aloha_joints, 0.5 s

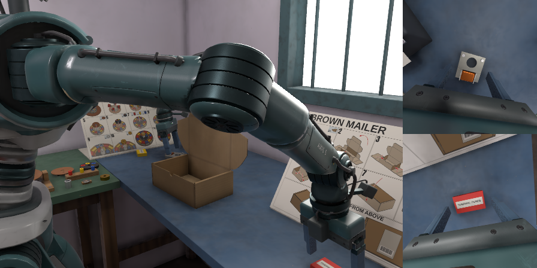R joints 89 57 -123 79 93 -46 18, 515 -408 38, 19 2 -98, 7 -100 -1, 95. L joints 86 57 -120 65 114 -50 -47, 527 443 42, 15 -15 -98, -72 -70 0, 80. Torso joints 441. Base. Camera 29 -802 451, 44 86 -25, 89 -46 -2
[1.502, 0.987, -2.092, 1.127, 1.989, -0.878, -0.819, 0.72, 1.561, 1.001, -2.148, 1.385, 1.625, -0.811, 0.323, 0.86, 0.441, 0.000, 0.000, 0.000]

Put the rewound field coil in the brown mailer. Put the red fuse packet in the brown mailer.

[1.416, 0.934, -2.065, 1.046, 2.020, -0.839, -0.857, 0.48, 1.495, 0.942, -2.159, 1.298, 1.663, -0.749, 0.292, 0.64, 0.444, 0.000, 0.000, 0.000]
